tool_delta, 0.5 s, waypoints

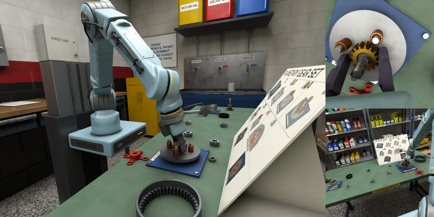R 51 207 448, 28 96 9, 29 0 -96, 48. Camera 256, -1 20 98, 100 3 0

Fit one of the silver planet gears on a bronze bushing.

R524490447500500500497
